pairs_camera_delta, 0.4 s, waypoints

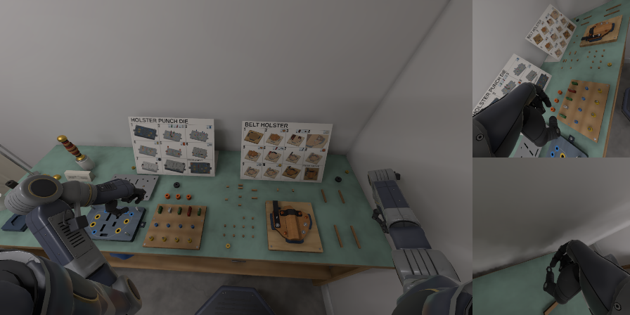R 578 271 702, 0 67 75, 61 59 -53, 3, tips 18 33 107, 19 58 108, 7 45 64, -10 43 57, -22 41 52. L -338 161 576, 0 67 75, -67 55 -50, 10, tips 17 -29 107, 18 -65 108, 6 -44 74, -10 -40 66, -22 -39 59. Base. Head 3 48. Camera 769, 0 -67 -74

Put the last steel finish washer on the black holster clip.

R: position x=-125 y=-10 z=+7 rotation rx=-0.1 ry=-16.7 rz=-18.6 grip=-3 thumb thumb_x=+1 thumb_y=+6 thumb_z=-3 index index_x=+1 index_y=-6 index_z=-3 middle middle_x=+0 middle_y=+0 middle_z=+1 ring ring_x=+0 ring_y=-1 ring_z=+0 little little_x=+0 little_y=+0 little_z=+0 | L: position x=+0 y=+0 z=+0 rotation rx=+0.0 ry=+0.1 rz=-0.1 grip=+1 thumb thumb_x=+0 thumb_y=+0 thumb_z=+0 index index_x=+0 index_y=+0 index_z=+0 middle middle_x=+0 middle_y=+0 middle_z=-1 ring ring_x=+0 ring_y=+0 ring_z=-1 little little_x=+0 little_y=+0 little_z=+0 | head pan=+0.1 tilt=+0.0
